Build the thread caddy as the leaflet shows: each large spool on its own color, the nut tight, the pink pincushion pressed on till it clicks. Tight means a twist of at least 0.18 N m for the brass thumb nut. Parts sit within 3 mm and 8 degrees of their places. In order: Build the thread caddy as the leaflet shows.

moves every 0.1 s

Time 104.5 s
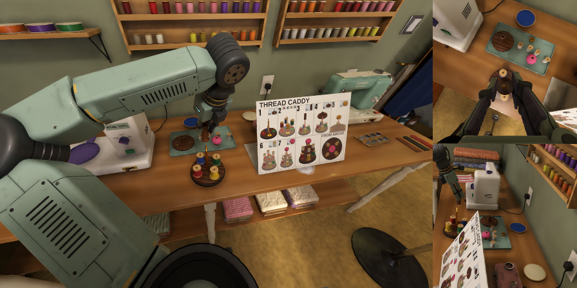C543 R490574349476591535581499559026e426537287

R501518494499498500500e499505502
R500514499
hold
hold
hold
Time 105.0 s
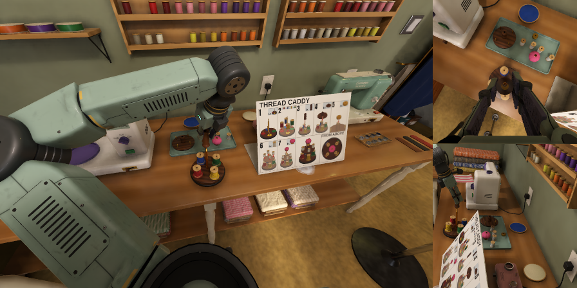C543 R490579348475591534581500559026e425539288

R500502501
R499505501
R500510500
R500515500
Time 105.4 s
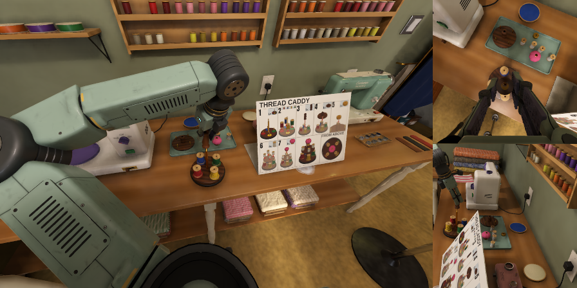C543 R490581348475591534580500559026e425540288

R500525500
R500535500
R500540500
R500541500500500500500
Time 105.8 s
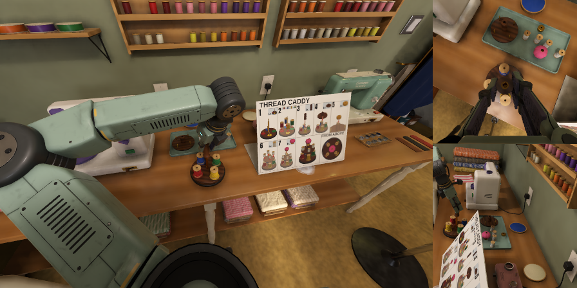C543 R490593348475591534580500559026e423544289

R500540500
R500538500e497519507
R500530500
R500521500
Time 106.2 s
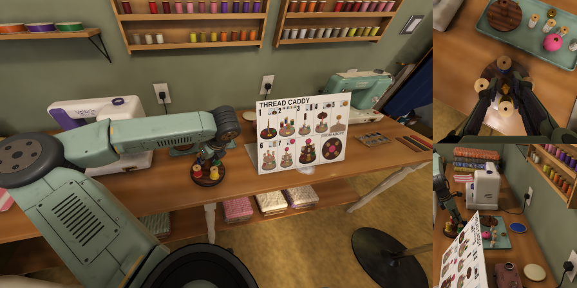C543 R490609348475591533580500559026e422552292

R500510500
hold
hold
R500500500500500500510
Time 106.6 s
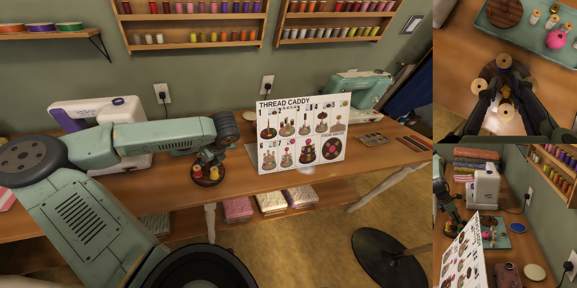C543 R490613348475591534580500559026e422553292

R500500500500500500505
hold
hold
hold
hold
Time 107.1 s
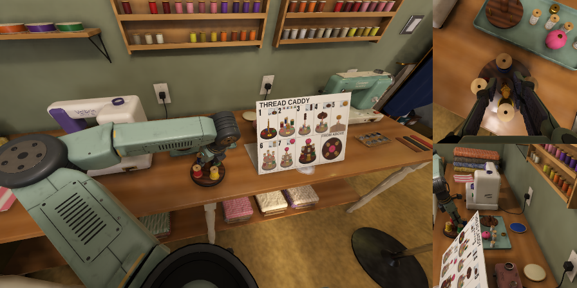C543 R490613348475591534580500559031e422553292

R500487500
R500473500
R499467501
R497471504
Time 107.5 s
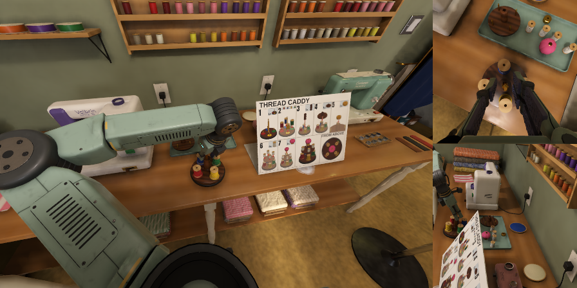C543 R489602349475591534581500559031e422549290

R491476516500502500500
R484484528500504500500
R476492539500506500500
R469498546501507501500
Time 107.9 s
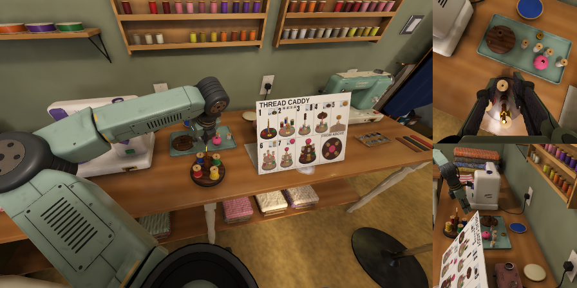C543 R481596362478591535584500554031e421548289

R466502547501508501500
R464505546501508500500
R462508546501508500500
R463511545502509501500
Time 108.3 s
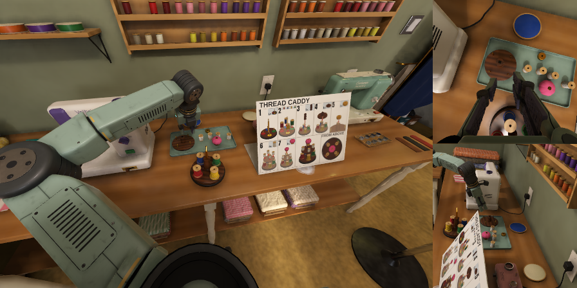C543 R467598379481591537589500545031e420554289

R469516537502508501500
R475521529502506500500
R486524516501503500500
R496522506
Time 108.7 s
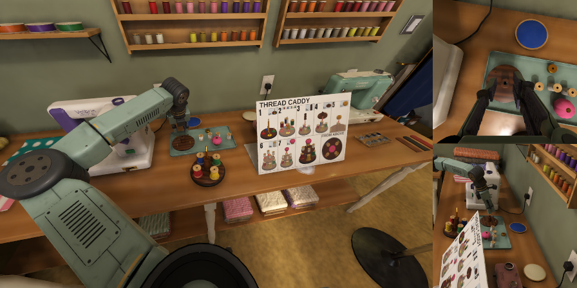C543 R456608392485591539593500537031e419561291

R501513501
R501505500
hold
hold
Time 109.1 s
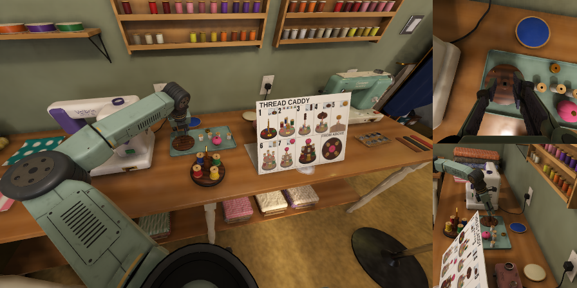C543 R456610392484590540593500537031e419563291

R500509499
R500518499
R500522500
R501519500
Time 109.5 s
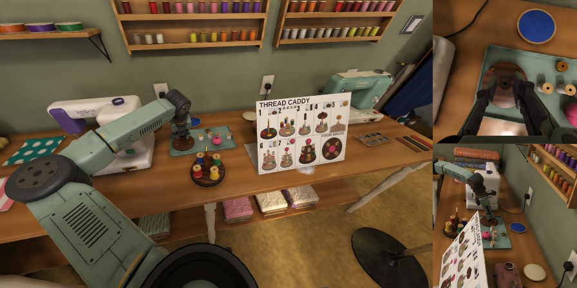C543 R456616392484590540593500537031e418565291

R501516500
R500510500e499509500
R500505500
R500502500
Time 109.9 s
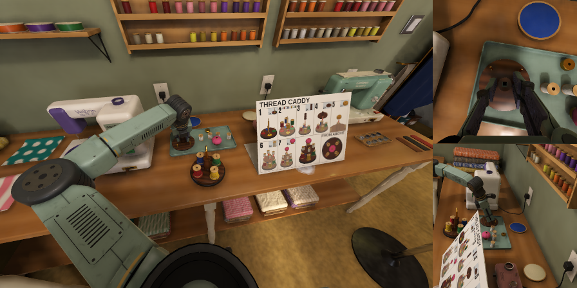C543 R457621392484590540593500537031e418569291

hold
R500500500500500500468
hold
hold
hold
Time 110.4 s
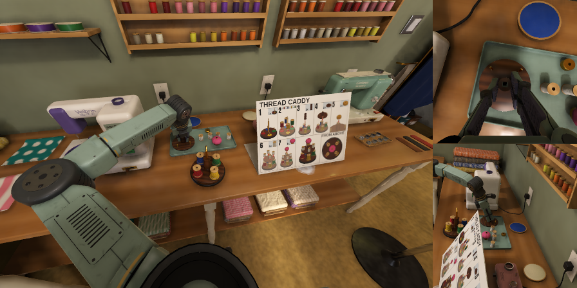C543 R457621392484590540593500537023e418569291

hold
hold
hold
hold
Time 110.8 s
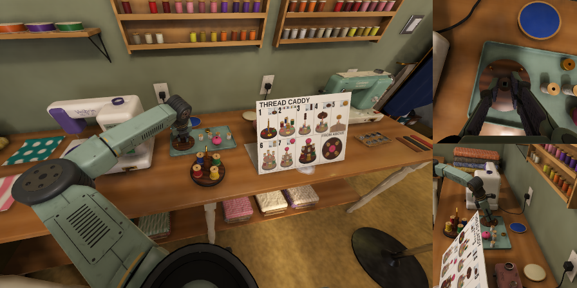C543 R457621392484590540593500537022e418569291

R500485500
R501470499
R504463494500502500500
R508461489500504500500
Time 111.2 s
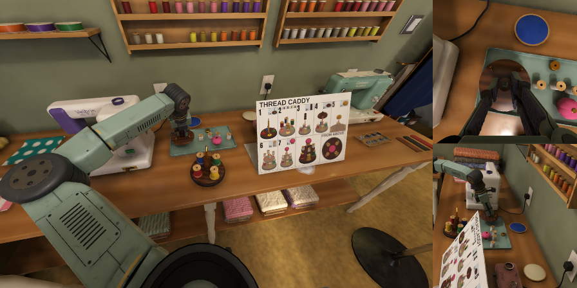C543 R458608390485590540594500535022e418563290

R515459479500507500500
R521456470500509500500
R526456464500511500500
R528459461499511500500
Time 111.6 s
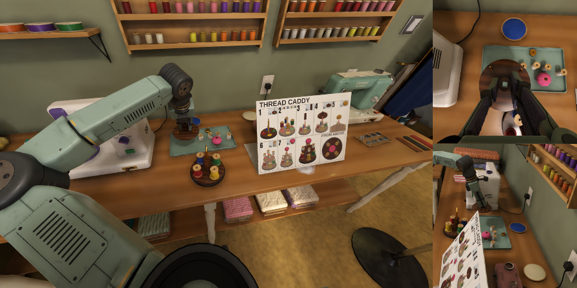C543 R468590377491590543598500521022e417555284

R531464459499512500500
R532467457499512500500
R533473455499511500500
R533480455499511500500e498495492
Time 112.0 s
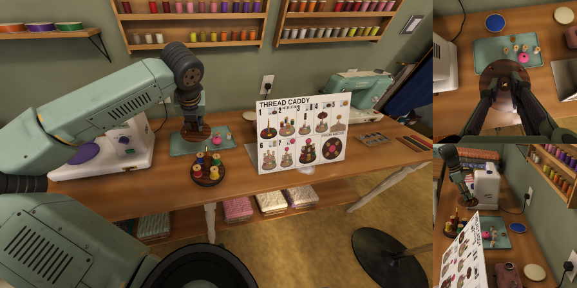C543 R482576358497590544600501504022e416548277

R527492462499509499500e497502495
R521503471499507499500e497503496
R512515484
R505520494
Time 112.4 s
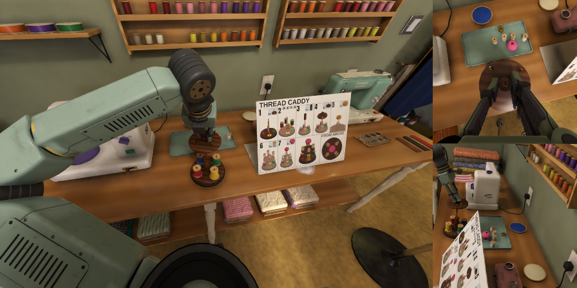C543 R489579348501590543600500496022e415549275

R502514499500501499500
hold
R500500500
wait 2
R499501500500499500500
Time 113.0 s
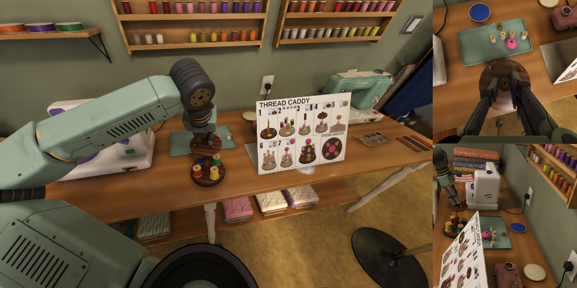C543 R490582347502590543600500495022e414551275

R499503500
R499506500
R500509500
R500514500
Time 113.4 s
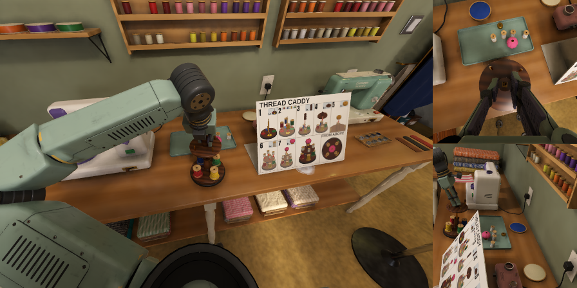C543 R489584348502590543600500496022e414552275

R500519500
R500518500
R500513499
R500516499
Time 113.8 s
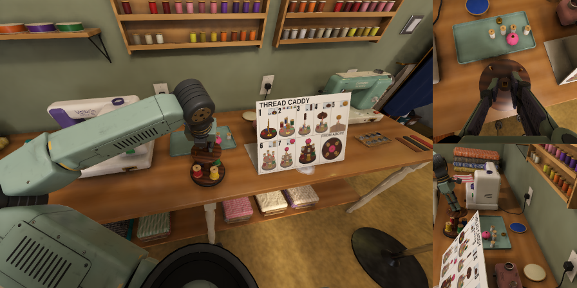C543 R489592347502590543600499496022e413555275

R499521500
R499520500
R499515500
R499507500
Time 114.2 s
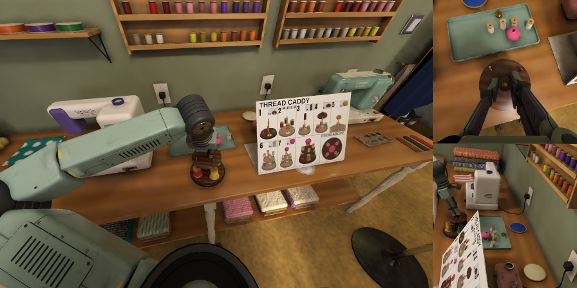C543 R490599347502590543600499496022e412559274

R499502500
hold
hold
R499501500500500501510
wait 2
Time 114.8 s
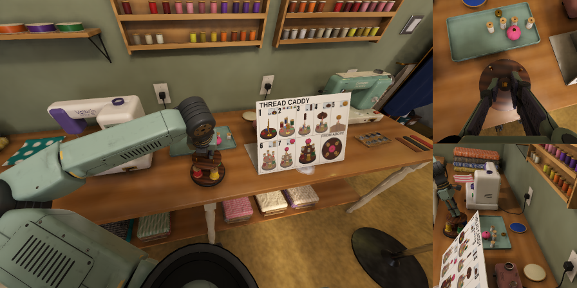C543 R490600347502590543600500496022e412559275

hold
hold
hold
hold
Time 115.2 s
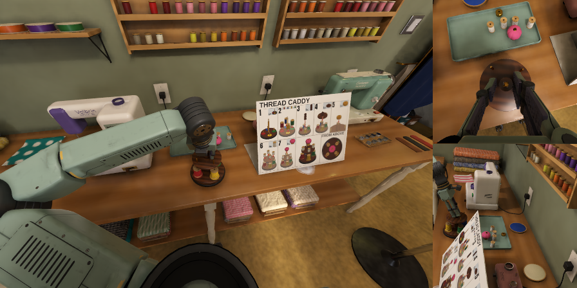C543 R489600347502590543600500496032e412559275

hold
hold
hold
R500485500
R500471501
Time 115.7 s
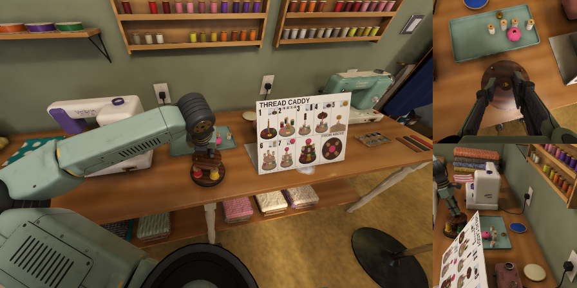C543 R489596347501590543600500496032e412558274

R500467502
R500472505498500500500
R499482519496500500500
R499492534493500500500
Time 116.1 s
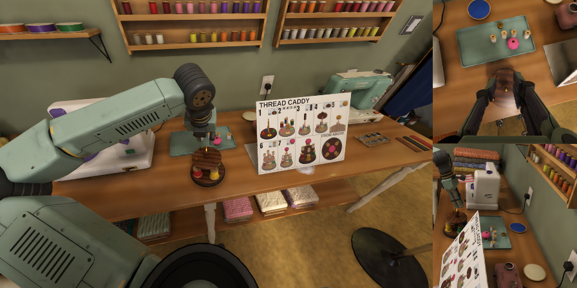C543 R489586353502592539600500496032e415551278

R499505546491500500500e519499538
R498513555490500500503e523504544
R497518558490500501500e526506545
R498520558491501501500
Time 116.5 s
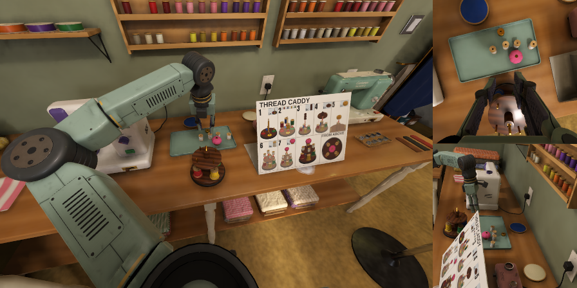C543 R488591377502597524600499495035e425552296

R498522557492501501500
R497524558492500501500
R498525556492500501500
R498525554492501501500
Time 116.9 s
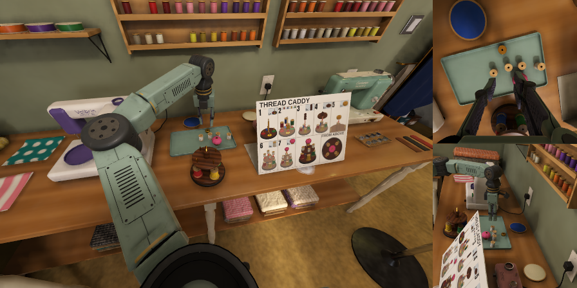C543 R487601401501600509600499494035e441556315

R498526549492501501500
R498528541493500502500
R499529529496500502500
R500527514499500501500
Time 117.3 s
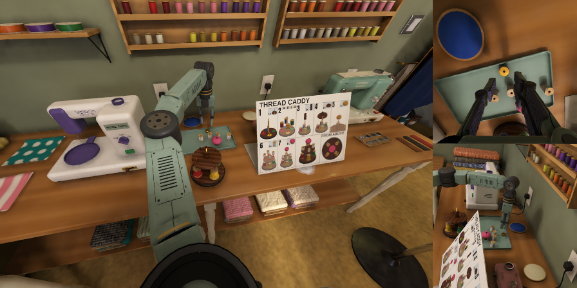C543 R486612416501600499600499494035e463562329

R499520505
R499510501
hold
hold
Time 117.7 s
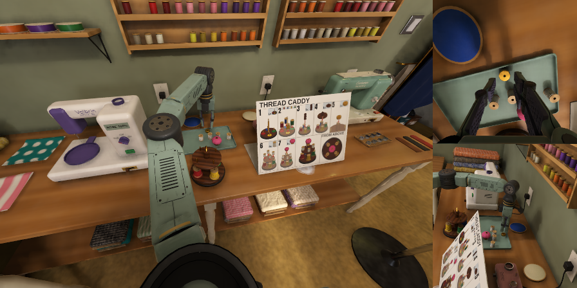C543 R486616417500600500600500494035e464565330

R500502501
R500513501
R500523501
R500524500
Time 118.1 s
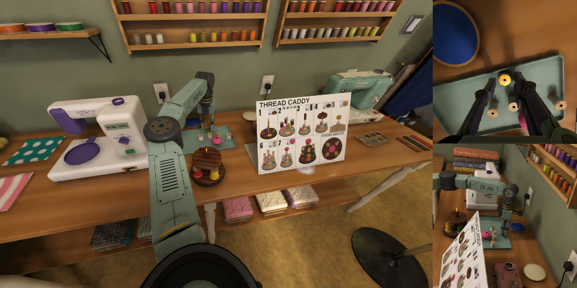C543 R486623417500600500600500494035e463567330

R500518500
R500509500
hold
hold
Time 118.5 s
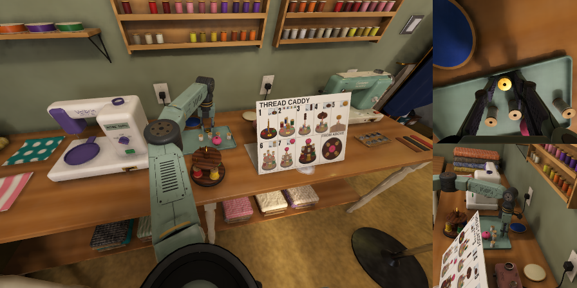C543 R486626417500600500600500494035e463570330

R500499500500500500464
hold
R500500500
hold
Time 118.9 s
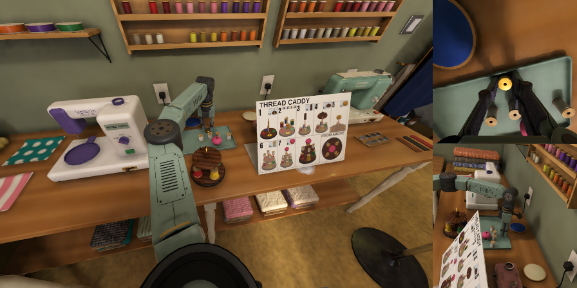C543 R486626417500600500600500494027e463570330

hold
hold
hold
hold
R500486500
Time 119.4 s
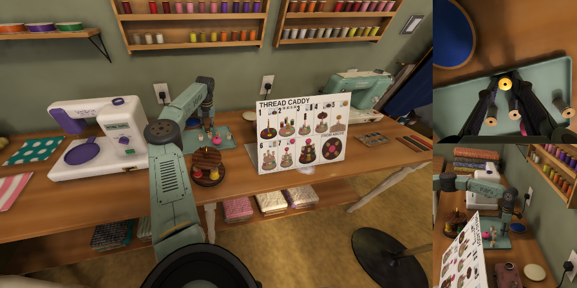C543 R486626417500600500600500494026e463570330

R500472499
R500466494500496500500
R500466487500490500500
R500466472500480500500
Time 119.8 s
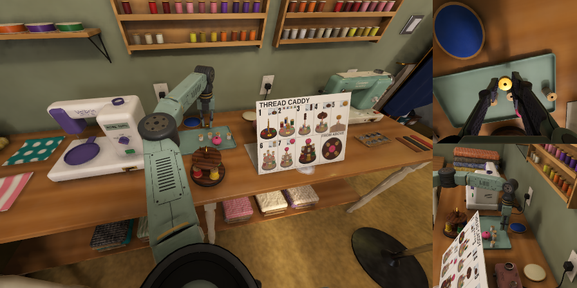C543 R486615415500600500600500499026e460563328

R502465458499470500500
R502466450499464500500
R502467446499461499500e463482471
R502470445498460499500e468483470
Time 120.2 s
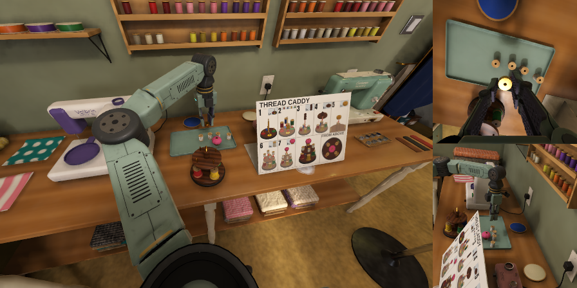C543 R487598394499600502587500549026e443554316

R502470443498459499500
R502471443498459499500
R502472443499458499500
R502475443499458499500
